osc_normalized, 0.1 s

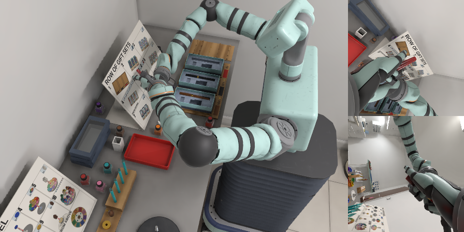R 479 128 288, 33 86 -40, -48 51 71, 0, tips 54 81 67, 19 37 48, 5 37 45. L 506 31 357, 16 -98 7, -58 -4 82, 0, tips 52 -81 66, 19 -38 47, 4 -37 45. Base. Camera 208 791 1142, 16 -59 -79, -96 -27 0

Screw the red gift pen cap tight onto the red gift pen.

[-0.003, 0.006, 0.006, 0.034, -0.006, 0.020, 1.00, 0.000, 0.000, 0.000, 0.000, 0.000, 0.000, 0.000, 0.000, 0.000, -0.016, 0.008, 0.027, -0.141, 0.039, -0.114, 1.00, -0.011, -0.002, -0.002, 0.000, 0.000, 0.000, 0.000, 0.000, 0.000, 0.000, 0.000, 0.000]
